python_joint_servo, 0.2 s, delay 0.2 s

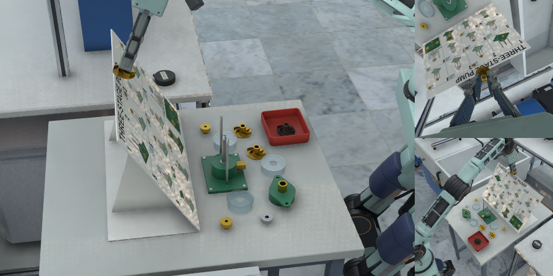R joints -11 47 29 34 -24 80 -154, 715 242 333, 37 13 -92, -4 99 12, 16. Torso joints 367. Base. Camera 466 1402 1059, 6 -78 -62, -100 -8 0
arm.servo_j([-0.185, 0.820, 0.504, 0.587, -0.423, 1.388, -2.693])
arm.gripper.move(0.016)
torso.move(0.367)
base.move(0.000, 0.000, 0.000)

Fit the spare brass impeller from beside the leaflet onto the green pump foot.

arm.servo_j([-0.141, 0.678, 0.467, 0.907, -0.361, 1.311, -2.344])
arm.gripper.move(0.007)
